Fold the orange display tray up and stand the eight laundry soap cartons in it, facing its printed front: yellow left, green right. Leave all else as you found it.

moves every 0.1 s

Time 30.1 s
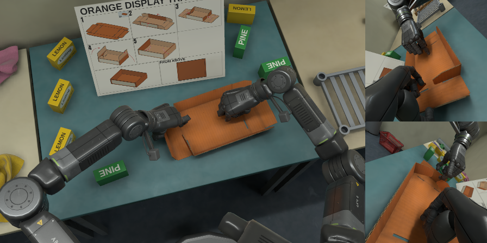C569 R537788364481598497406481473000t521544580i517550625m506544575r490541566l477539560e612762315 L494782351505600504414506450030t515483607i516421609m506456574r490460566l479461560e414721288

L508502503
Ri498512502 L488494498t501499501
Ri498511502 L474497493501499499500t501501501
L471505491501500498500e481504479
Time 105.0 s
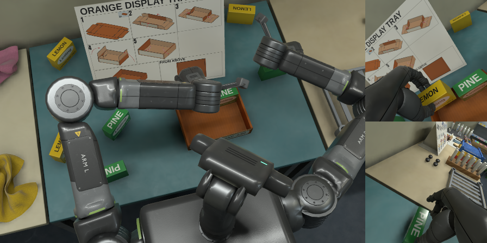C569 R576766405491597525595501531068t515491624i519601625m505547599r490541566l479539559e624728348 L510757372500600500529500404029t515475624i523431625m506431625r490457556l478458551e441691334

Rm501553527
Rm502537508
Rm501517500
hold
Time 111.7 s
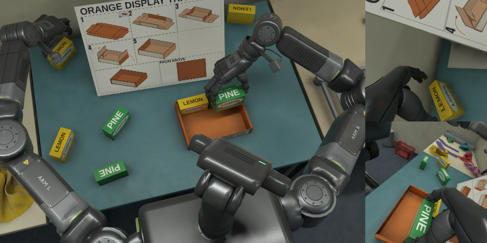C569 R534757370508597475404500471086t515497625i523598625m506598626r489543556l478542551e617727353 L403766419479597514445500416093t515507624i524399625m506400625r490460566l478461560e403714317

hold
L501498499
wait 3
R500508499502501502500 L501509498t500504499i500497500m500495500
R501519499503502503500 L501520498501500500500t500502500i500498500m500498500
R501529499502502503500e507511493 L500526498t500503500i500498500m500497501
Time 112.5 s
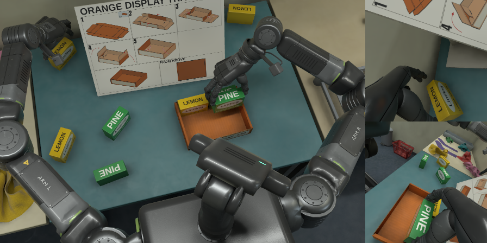C569 R534761370505597477404499472086t515497625i523598625m506598626r489543556l478542551e619729352 L403770419478597514445500416096t515510624i524397625m506397625r490460566l478461560e403715317

R500531500e504509495 L500522499t500495500i500504500m500504500
R500528500 L500514499t500492501i500509500m500509500
R501523501 L501506499i500511500m500511500
R502517504 Lt500499500i500499500m500505500
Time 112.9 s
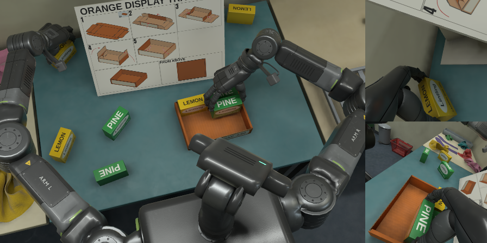C569 R534773371504597477404498473086t515497625i523598625m506598626r489543556l478542551e620733350 L403776419479597515445500416087t515505624i524403625m506403625r490460566l478461560e403719317

R502512506t501511501i500493501m500494500 Lt500493501i500501501m500501500
R501506504t500504500i500498500m500498500 Lt501485502i499505501m500503500r500500497l500500498
Rt500499500i500501500m500501500 Lt501479502i499510501m500507500l501500497
Ri500501500 Lt501480502m500509500r500500497
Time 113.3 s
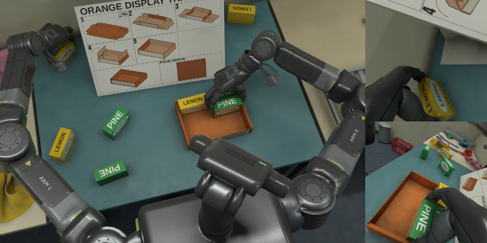C569 R535776372504597477404497473087t516496625i524598625m507598626r489543556l478542551e620734351 L403776419479597514445500416086t515504624i524403625m506403625r490460565l478461559e403719317

Rt500499500i500502500m499502500 Li499510501m500510500r500500497l501499497
Rt500498500i500502500m499503500 Lr500500497
Rt500495499i499506499m499506500r500499501l500499501 Lr500500497l500500498
Rt500495499i500504500m499507500r500499502l501498504 Lr500500497l500500498
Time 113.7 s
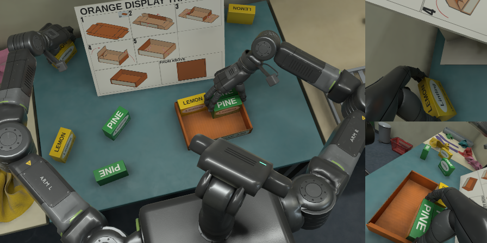C569 R535776373504597477404497473093t515493625i524602625m507601626r489543556l478542551e620734351 L403777419478597514445500416085t515503625i524403625m506403625r490460561l479460555e403719317

Rt500496499i500503499m499507499r500498506l500499503
Rr500499504l501498505 Lt500481501r500499497l500499498
Rr500499507l500500503
Rt500499500l500500503
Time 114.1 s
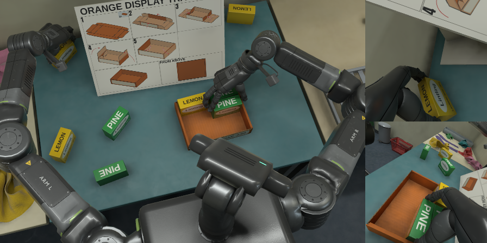C569 R535776373504597477404497473096t515489623i523603625m506608625r490541562l478540556e620734351 L403777419478597514445500416085t515503624i524403625m506403625r490459557l479459552e403719317

Ri500504499r500499503l501500502 Lr499499499l500499498
R500498500i500505499r500500501l501500501
R500497500m500500499r500500501l501500501
R500495499i500501500m500499500l500500501 Lr500498499
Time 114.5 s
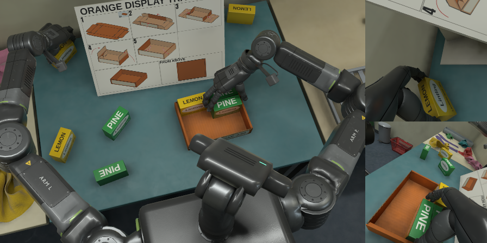C569 R535776373504597477404497473096t515488623i523606624m506608625r490540566l479540558e620734351 L403777419478597514445500416085t515503624i524403625m506403625r490458556l478458551e403719317

R500493499m500499500 L500497499
R500490499m500499500l500499501 L500484499
R501486499m500499500 L500469497
R502477501501501500500 L503459489501502500500e491477488
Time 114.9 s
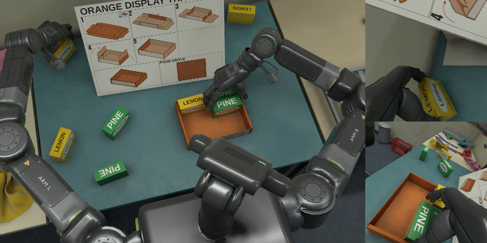C569 R535773373504597477404498473096t515488623i523606624m506607625r490540566l478539559e620733351 L403772419479597514445500416085t515503624i524403625m506403625r490457556l478458550e403716316

R504471505500504500500t500504501i500494501m500496500 L506460476501503500500
R510476519498514499500t500510501i500489501m500491500 L508470459501504500500
R516487534497524499500t500514501i500486500m500487500e507492495 L511482447501505499500
R522496545496531500500i500488500m500487500e510493492 L512491440501506499500
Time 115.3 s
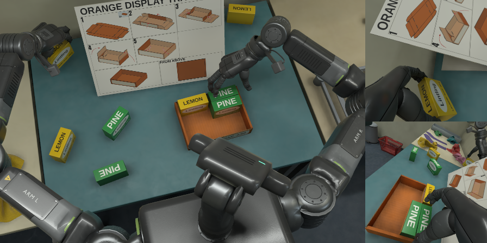C569 R538764380501597475401498490085t515496624i523594625m506598625r490540566l478539560e622730350 L406760405479596517441501419085t515503624i524403625m506403625r490457556l478458550e393708302

R523499548496532500500i500488500m500487500 L514492439501507499500
R523501548496532500500i500493500m500488500 L515494439500507499500
R522501548496533500500t500502498i500495500m500490500 L517494440500507498500
R520501548496533501500t500508499i500495500m500495500 L523494443500508498500e487505455
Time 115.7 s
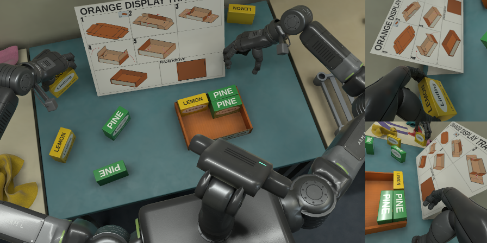C569 R546764399488595471406499534064t515504625i523583625m506582625r490540566l478539560e624728348 L412758382482596520434503425085t515503624i524403625m506403625r490457556l478458550e384709281

R518501548497533502500t500501500i500498500m500499500l501500500 L531493449501509498500e491505462
R515501548497533502500t500507500i500495500m500496500r500500499l501500499 L543494459501510498500e495503476
R512501549497533502500t500504500i500499500m500499500r501500500l501500500 L551496469501510498500e498501491
R508500550498532503500t500505500m500499500 L557497482501510498500e502495508
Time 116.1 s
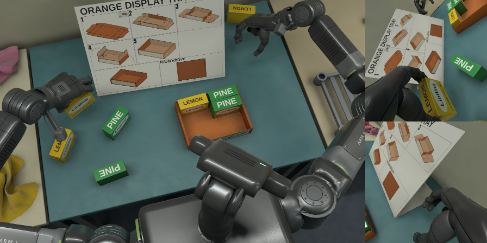C569 R552765419473593475430500572053t515511624i523578625m506579625r490540566l479539559e623728349 L428756365487596524425506434085t515503624i524403625m506403625r490457556l478458550e381710269

R505501550498532503500t500503500i500499500m500499500 L559498491501509498500e505492521
R503501549498533503500t500508500i500496500m500496500r499500498l500500499 L561499495500509498500e507489530
R501501549499533503500t500502500i500499500m500499500r499500500l499500500 L561499497501509498500e511487535
R499499550500533504500i500502500m500502500l500500501 L562498497501509498500i500511501
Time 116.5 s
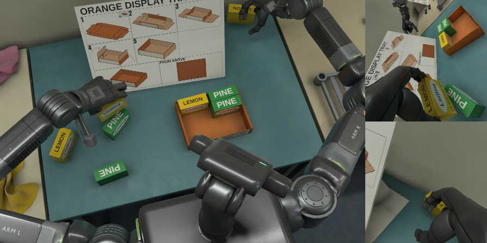C569 R553765439460591486468500595045t516517624i523576625m506576625r490540565l479539559e617727354 L452756363492596526417509444085t515503624i524403625m506403625r490457556l478458550e384706280

R498500548500532504500r500500501l500500501e474494517 L561498497501509498500
R498499542501528503500e474493516 L561498498501509498500
R498499533501522502500t500499500e476494513 L561499498501509498500
R498499518501513501500 L561499498501509497500
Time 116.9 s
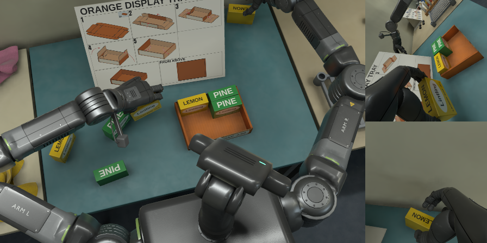C569 R553766456454589501503500600049t515515624i523579625m506579625r490540566l478539560e608725359 L473756363497596528412511453085t515503624i524403625m507403625r490457556l478458550e391701296

R499499506 L561498498502509497500
L560498497502509498500e532494542
L558498497501509498500e536493540
R499498498500500500500 L550498498501508498500e533495533
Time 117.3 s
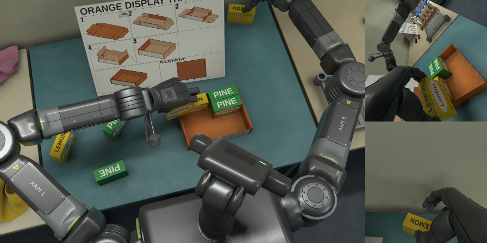C569 R553766459454589505510500599050t515515624i523579625m506579625r490540566l478539560e606724360 L500756362504596529407514467085t515503624i524403625m507403625r490457556l478458550e404698314

L539498499501506498500
L523498498
hold
hold
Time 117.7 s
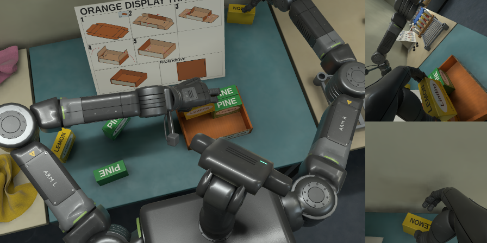C569 R553766459454588505511500599050t515515624i523579625m506579625r490540566l478539560e606724360 L512756363507595530405515472085t515503624i524403625m507403625r490457556l478458550e411698321

hold
R499499499
hold
hold
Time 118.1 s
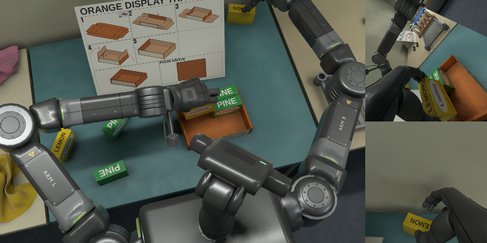C569 R552766459454589505510500599050t515515624i523579625m506579625r490540566l478539560e606724360 L511756362507595530405516472085t515503624i524403625m507403625r490457556l478458550e411698320

L499499499
L498499499
hold
hold
hold
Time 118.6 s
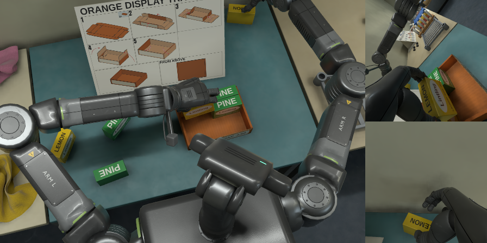C569 R552766459454589505510500599050t515515624i523579625m506579625r490540566l478539560e606724360 L511756363507595530405516472085t515503624i524403625m507403625r490457556l478458550e411698320

R499508499 L499510498
R499519499t500503500i500497500m500498500 L499521498501500499500
R499525498t500505500i500495500m500495500 L499530498
R499522498t500508500i500493500m500493500 L498530499t501482501m499510500
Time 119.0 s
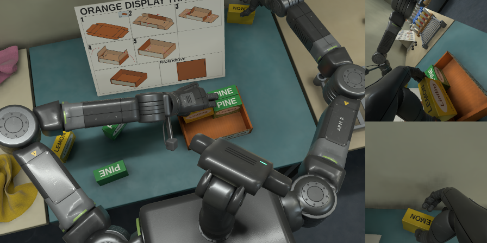C569 R552773459454589505510500599043t515518624i523576625m506576625r490540566l478539560e606727360 L511765363508595530406517472085t515503624i524403625m507403625r490457556l478458550e411704322

R499513498501500501500t500511500i500489500m500489500 L498527499501500500500
R499505499t500511500i500489500m500489500 L498522500502500500500
Rt500503499i500498499m500499499r500500499l501500499 L498516502
Rt500509497i500498498m500498498r500500497l501500498 L498512504t501486501i499507501m500507500
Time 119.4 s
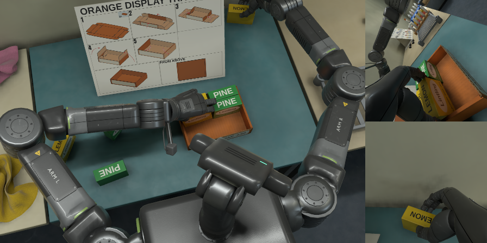C569 R552776459453588505510499599031t515523625i524569625m506570625r490540566l479539559e606729360 L511773363508595532406517472085t515503624i524403625m506403625r490457556l478458550e410712323

R499500498t501516495i499495498m500495497l501500497 L498507503t500495500i500503500m500502500
Ri499493499r500500497 Lt500501500i500499500m500499500
Ri499491499m499492498r500500497l501500497 L499500499t500502500m500499500
Rt501514497r500500497 Lt500502500i500499500m500499500
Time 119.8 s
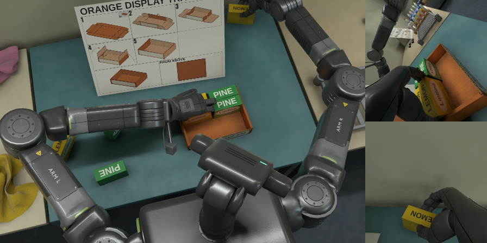C569 R552776459453588505510500599029t515526624i523570625m506570624r490540562l479539556e606729360 L510775364508595532406517472089t515505624i524401625m506401625r490457556l478458550e410713323

Rr500500497l500500498 Lt500503500i500498500m500499500
Rm500493498r500500497l500500498 Lt500505500i500498501m500495500r500501501l500501501
Lt500506499i500492499m500492500r500501502l501503503
Rt501516496i499493498m500494498r500501498l500501498 Lm500494500r500502506l500501504
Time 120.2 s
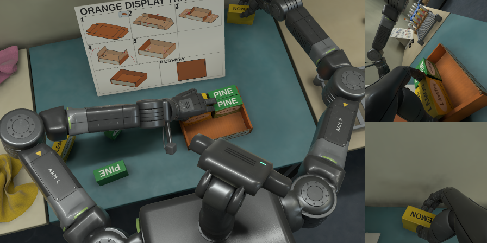C569 R552776459453588505510500599029t515524624i523569625m506569625r490540559l479539553e606729360 L510775364508595532406517472096t515511623i524399626m506395625r490458557l478460552e410713323

Li500492497m500498500r500501504l500501503
Li500492497r500503504l500501505
Rr500501499l500501499 Li500492497m500498500r500501505l501501504
Li499494498m500499500l501500504
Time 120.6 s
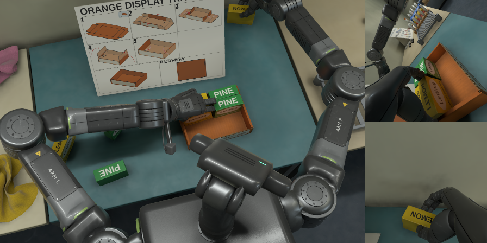C569 R552776459453588505510500599029t515525624i523569625m506569625r490541557l478541552e606729360 L510775364508595532406517472096t516512623i524396624m506394625r490460564l478461558e410713323

Li499496498r500499503
Rr499501499l500501499 Li499497499
hold
Li500499500
Li499500500
Li499501500
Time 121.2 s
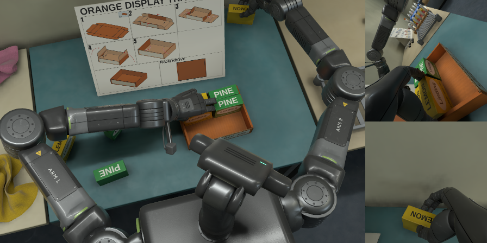C569 R552776459453588505510500599029t515525624i523569625m506569625r490542556l478542551e606729360 L510775364508595532406517472096t516512623i523397625m506395625r490460566l479461559e410713323

L500499499i499502501
Li500503501
Li500504501
Li500505501m501498500
hold
Li500506501m500497499
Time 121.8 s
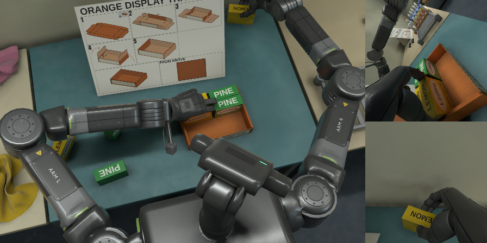C569 R552776459453588505510500599029t515525624i523569625m506569625r490542556l478542551e606729360 L511775364508595532406517472096t516512623i523400625m506396625r490460566l479461559e410713323

Li500506502m500496499
Li499507502
Li499508502m500495499
hold
Li500509502
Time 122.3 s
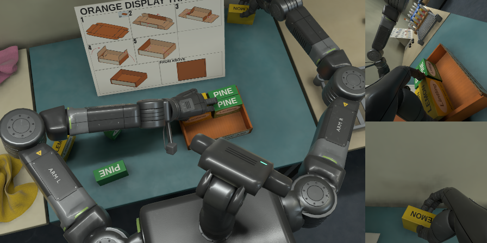C569 R552776459453588505510500599029t515525624i523569625m506569625r490542556l478542551e606729360 L511775364508595532406517472096t516512623i523402626m506392625r490460566l479461559e410713323

Li500508502m500501501
hold
Li500504501m500503501
Li500503500
Li500502500
Li500501500
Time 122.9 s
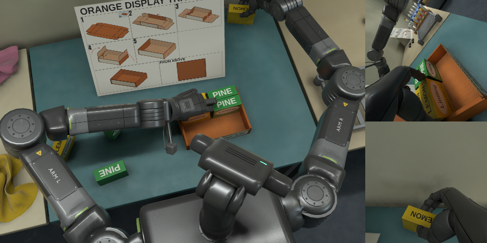C569 R552776459453588505510500599029t515525624i523569625m506569625r490542556l478542551e606729360 L510775364508595532406517472096t516512623i523404626m506394626r490460566l479461559e410713323

Li500503501
Li500503501
Li500502500
Li500501500
Li501500500
Li500502501
Li500502501
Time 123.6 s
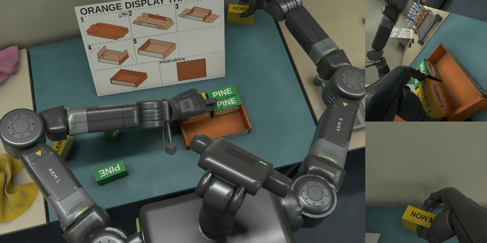C569 R552776459453588505510500599029t515525624i523569625m506569625r490542556l478542551e606729360 L510775364508595532406517472096t516512623i523403627m506394626r490460566l479461559e410713323

Li501500500
hold
Li501498499
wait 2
Li500500501
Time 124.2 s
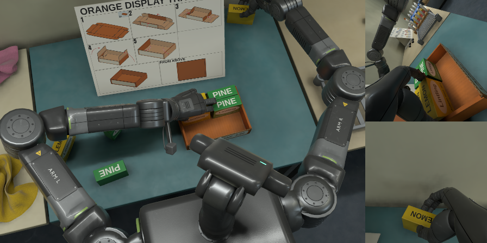C569 R552776459453588505510500599029t515525624i523569625m506569625r490542556l478542551e606729360 L510775364508595532406517472096t516512623i523402626m506394626r490460566l479461559e410713323

Li500501501
R499496499 Li500499500
R499484499 Li500497499
R499469497500499500500 L499499499i501496498e500495500
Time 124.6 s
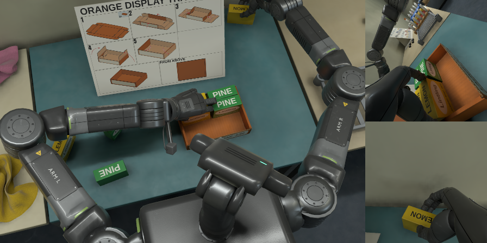C569 R552775459453588505510500599029t515525624i523569625m506569625r490542556l478542551e606729360 L510775364508595532406517472096t516512623i523403627m506394626r490460566l479461559e410713323

R499458491500492500500 L499496499i501495498
R500460481499484500500 L500493499i501497499
R500473472498476500500 L500489498i500497499
R500484466498470500500 L500486498i500498500
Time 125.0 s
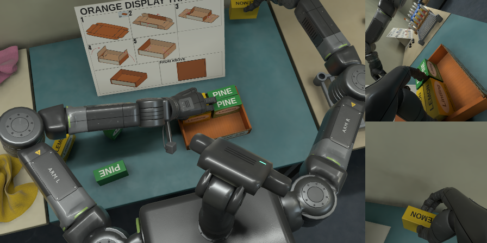C569 R552762454453588498497501600029t515525624i523569625m506569625r490542556l478542551e610725359 L510773364508595532406517472096t516512623i524401626m506394626r490460566l479461559e410711323

R499493462497467499500e504501498 L496479498500499500500i500498500
R499495462497466499500 L490473497499497500500t499495502i500501501m500503500
R498494461497465499500 L473478493497492500500i500501500m500505499
R497495461498465499500t503516496r500501499 L456490489496488501500m500504500
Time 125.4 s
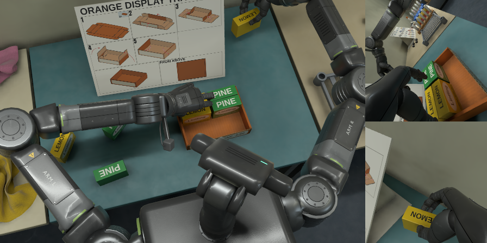C569 R553759437462588472449505586029t515525624i523569625m506569625r490542556l478542551e611725358 L506764363506595531407516467096t515509624i524400626m506397625r490460566l479461559e407704319

R496496460498465498500 L445499487495485501500t500496501m500499500e465499462
R496496460498466498500 L442500486495484500500t500499500m500501500e465499456
R497496461498466498500 L443501486494484500500
R496495461498466497500 L444500486494484500500
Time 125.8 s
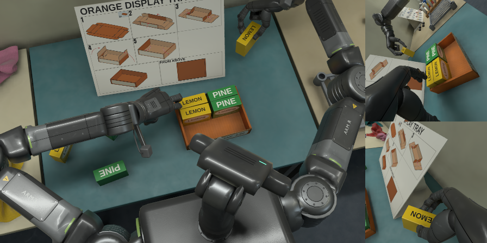C569 R553758422481588457416508554029t516525624i523569625m506569625r490543556l478542551e608726359 L484764358500597525416514448092t515506625i524400625m506398625r490460566l479461559e393704302

R494496461498466497500e487496507 L444501486494484500500t500501500
R492496462498466497500e487495506 L444500486494484500500
R489497462499466497500 L444500487494484500500
R487497462499466497500 L443501487494484499500
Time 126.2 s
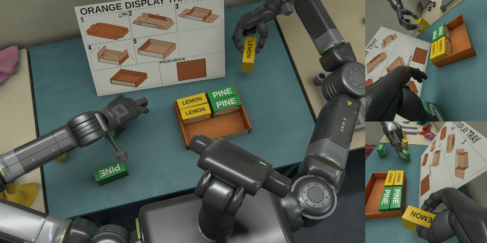C569 R551757407506588453401512510029t516525624i523569625m506569625r490543556l478542551e604724361 L461765352496599516430509429093t515507624i524400625m506399625r490460566l479461559e384708281

R485498462500466497500 L443501487495484498500
R483498462500466497500 L443501486495483498500
R481498464500467497500e483495507 L444500486495484498500
R480498464501466497500e483484507 L443500487495484498500
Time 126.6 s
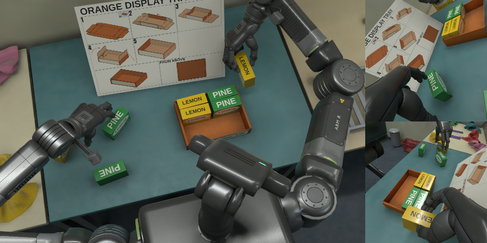C569 R545757392529587461408515465029t516525624i523569625m506569625r490543556l478542551e599724363 L439766347497600508448506415093t515507625i524400625m506399625r490460566l479461559e380715260

R478498464501466497500e481475507 L443500487495483498500
R477498465501467498500e480472506 L446500487495484498500
R475499465501467498500e475475506 L453500489496486498500
R475498466502467498500e473476505 L463500491497489498500
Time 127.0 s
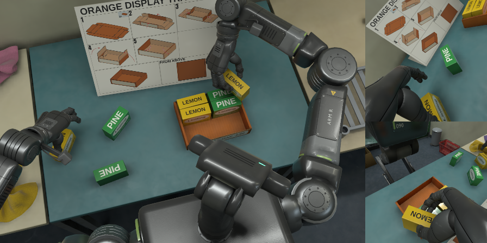C569 R537757379546587481434520427029t516525624i523569625m506569625r490543556l478542551e591714366 L417766341500600502467501406093t515507625i524400625m506399625r490460566l479461559e381720245

R475498465502467499500e470475504 L479499495
R476499465502467499500e467477503
R477499465502467499500e466478501
R478499465502466500500e465478499
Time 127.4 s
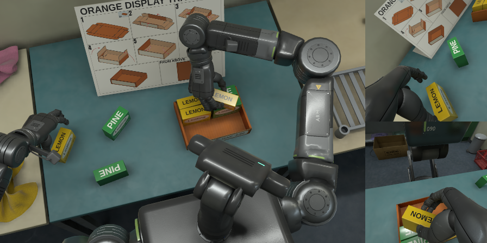C569 R527757367551586507474523406029t516525624i523569625m506569625r490543556l478542551e579705367 L412766340501600500472500404093t515507625i524400625m506399625r490460566l479461559e382721242

R478499466502467500500t501515496e463478497
R478498467503468500500e462476494
R481499471502472500500e467485495 L501499499
R486498477502478501500e475492496
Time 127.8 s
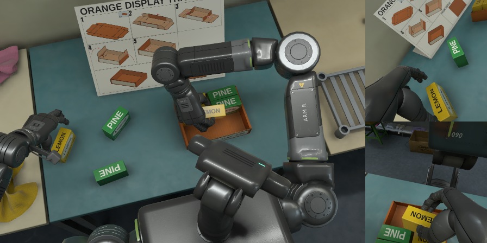C569 R518756355543585531517527405029t515525624i523569625m506569625r490543556l478542551e565697365 L412766340501600500472500404093t515507625i524400625m506399625r490460566l479461559e382721243

R493500486500487501500e486497498
Re493496498
hold
hold
